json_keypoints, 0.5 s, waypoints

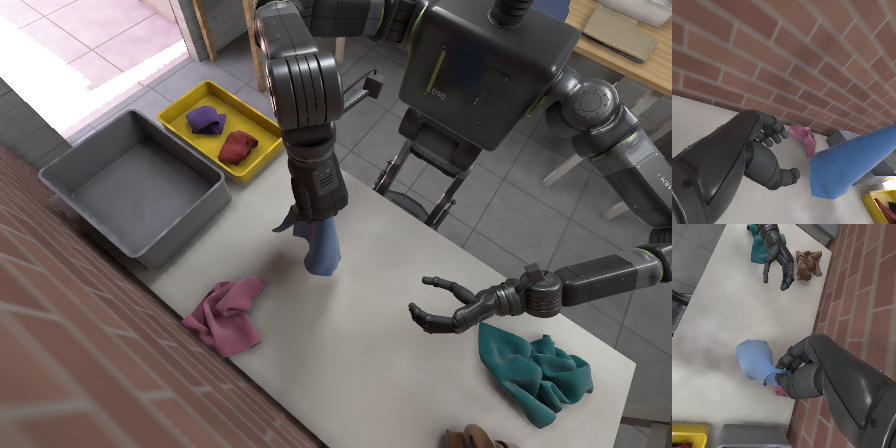R 503 -77 419, -12 -45 -88, 27 84 -47, 0, tips 17 44 123, 22 57 125, 5 52 124, -12 50 122, -27 52 110. L 468 183 241, 10 -93 -36, -99 -10 0, 50, tips 15 -14 125, 22 -79 125, 4 -79 126, -13 -80 122, -27 -82 109. Base. Camera 721 93 892, -38 -20 -90, -59 80 7
{"right": {"points": [517.3, -22.1, 524.5, 500.6, -85.1, 423.2, 505.9, -68.3, 413.8], "thumb": [16.9, 44.3, 122.6], "index": [22.4, 56.9, 125.2], "middle": [4.8, 52.2, 123.6], "ring": [-12.3, 50.4, 121.5], "little": [-27.3, 52.1, 109.5]}, "left": {"points": [456.2, 294.4, 284.6, 433.0, 179.4, 241.4, 502.3, 186.6, 241.3], "thumb": [14.7, -14.4, 124.8], "index": [21.5, -79.0, 125.5], "middle": [3.8, -79.2, 125.8], "ring": [-12.8, -79.7, 121.5], "little": [-27.1, -82.1, 109.4]}, "base": [0.0, 0.0, 0.000]}

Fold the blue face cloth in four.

{"right": {"points": [500.1, -13.7, 521.7, 501.1, -81.3, 422.1, 501.3, -63.9, 412.3], "thumb": [19.4, 71.6, 107.5], "index": [19.6, 38.3, 116.8], "middle": [4.9, 46.3, 120.4], "ring": [-12.3, 50.3, 121.6], "little": [-27.3, 52.0, 109.5]}, "left": {"points": [456.0, 294.3, 284.7, 432.7, 179.4, 241.5, 502.2, 186.6, 241.4], "thumb": [14.8, -14.7, 124.8], "index": [21.5, -78.6, 125.5], "middle": [3.8, -78.7, 125.8], "ring": [-12.8, -79.4, 121.6], "little": [-27.2, -81.7, 109.3]}, "base": [-0.1, 0.0, 0.000]}
